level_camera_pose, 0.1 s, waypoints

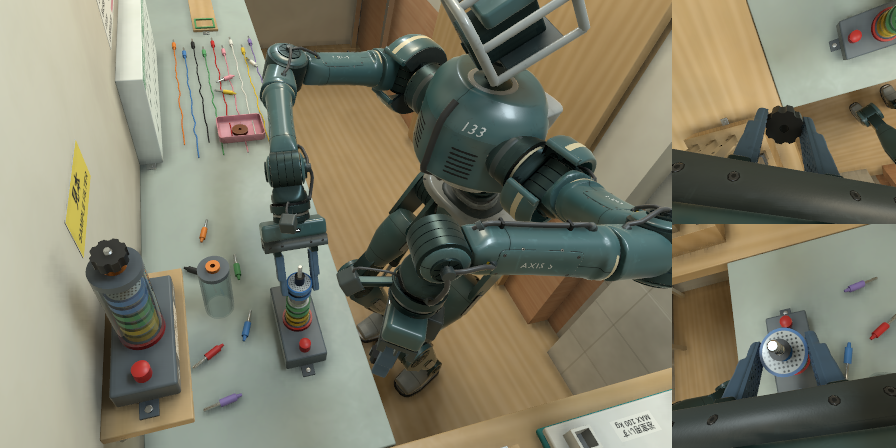R -3 702 474, 17 79 -59, -96 0 -27, 45. L 121 599 296, -14 98 -14, 27 17 95, 35. Base. Camera 856, 7 74 66, 100 -9 0
R499675368517579441404500473045 L530650324486598486527517595035 B500500500

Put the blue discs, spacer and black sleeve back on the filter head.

R499680369517579441404500473036 L530650324486598486527517595000
